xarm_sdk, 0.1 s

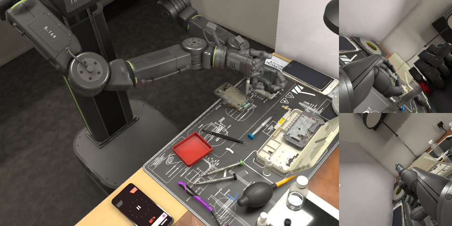R 567 214 171, 40 92 -2, 92 -40 -2, 0, tips 46 84 66, 19 39 48, 4 38 45, -10 35 39, -24 38 54. L 605 170 86, 58 -82 0, -82 -58 0, 13, tips 15 -22 91, 15 -56 91, 6 -37 62, -8 -34 56, -18 -33 50. Base. Camera 937 -415 763, -53 39 -75, 69 72 -11
right.set_servo_cartesian([567.5, 214.0, 170.6, -140.9, -88.3, 27.2])
right.set_gripper_position(0)
right.move_thumb(45.8, 84.4, 65.8)
right.move_index(18.9, 39.3, 47.7)
right.move_middle(4.1, 37.6, 44.7)
right.move_ring(-10.0, 35.3, 38.9)
right.move_little(-24.3, 38.0, 54.2)
left.set_servo_cartesian([604.7, 170.4, 86.1, 179.4, -89.9, -54.3])
left.set_gripper_position(132)
left.move_thumb(14.5, -21.6, 90.7)
left.move_index(14.6, -56.4, 91.2)
left.move_middle(5.6, -36.9, 62.0)
left.move_ring(-8.4, -33.7, 55.6)
left.move_little(-18.0, -32.5, 49.7)
base.move(0.0, 0.0, 0.0)

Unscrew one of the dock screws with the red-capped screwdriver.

right.set_servo_cartesian([567.8, 213.8, 170.3, -142.3, -88.3, 28.6])
right.move_thumb(45.5, 84.4, 65.9)
right.move_index(19.0, 40.8, 46.8)
right.move_middle(4.1, 39.6, 44.4)
right.move_ring(-10.1, 36.5, 38.1)
right.move_little(-24.3, 38.2, 53.4)
left.set_servo_cartesian([606.1, 166.2, 84.8, 151.5, -89.9, -26.4])
left.set_gripper_position(131)
left.move_thumb(14.6, -21.6, 90.7)
left.move_index(14.6, -56.3, 91.2)
left.move_middle(5.6, -36.9, 61.4)
left.move_ring(-8.5, -33.7, 55.7)
left.move_little(-17.4, -32.6, 49.1)
base.move(0.1, 0.0, 0.0)
